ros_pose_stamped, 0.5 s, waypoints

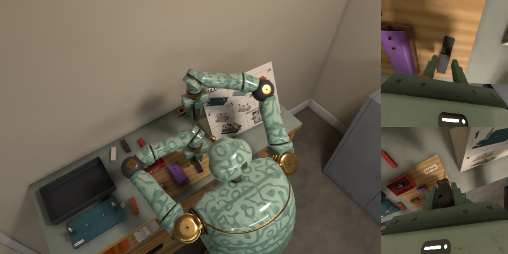R 512 -76 249, 0 1 -100, -24 -97 -1, 33. L 409 5 48, 1 0 -100, -19 -98 0, 36. Base. Camera -222 366 1269, 53 -29 -79, -55 -83 -6
right_pose: {position: {x: 0.5123, y: -0.0757, z: 0.2488}, orientation: {x: -0.993, y: 0.119, z: 0.003, w: 0.006}}
right_gripper: {position: 0.0330}
left_pose: {position: {x: 0.4092, y: 0.0047, z: 0.0482}, orientation: {x: -0.995, y: 0.095, z: -0.005, w: 0.002}}
left_gripper: {position: 0.0356}
base: {forward: 0.0000, left: 0.0000, turn_left: 0.000}

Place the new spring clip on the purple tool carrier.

right_pose: {position: {x: 0.5122, y: -0.0755, z: 0.2492}, orientation: {x: -0.993, y: 0.119, z: 0.002, w: 0.006}}
right_gripper: {position: 0.0000}
left_pose: {position: {x: 0.4107, y: 0.0038, z: 0.0254}, orientation: {x: -0.994, y: 0.105, z: -0.005, w: 0.002}}
